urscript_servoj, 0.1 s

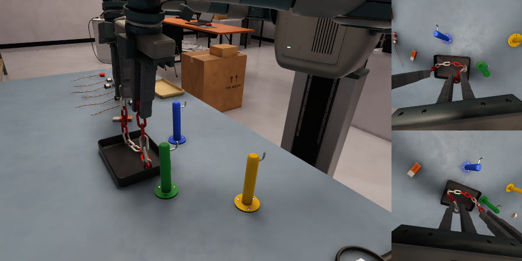R joints 94 42 -87 96 -87 80 -127, 682 -202 162, 17 21 -96, -4 98 20, 20. L joints 96 3 -89 62 100 -84 58, 704 -90 162, 0 -19 -98, 1 98 -19, 20. Torso joints 637. Camera 975 355 386, -62 -63 -48, -72 69 2
servoj([1.6481, 0.7389, -1.5187, 1.6718, -1.5249, 1.3951, -2.2250]) # right
rq_move(215) # right
servoj([1.6699, 0.0594, -1.5559, 1.0866, 1.7464, -1.4671, 1.0202]) # left
rq_move(215) # left
set_torso([0.637])

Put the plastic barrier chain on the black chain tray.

servoj([1.5656, 0.7397, -1.5284, 1.6322, -1.5601, 1.3055, -2.2788]) # right
rq_move(229) # right
servoj([1.6006, 0.0604, -1.5779, 1.0613, 1.7194, -1.3735, 0.9801]) # left
rq_move(228) # left
set_torso([0.635])
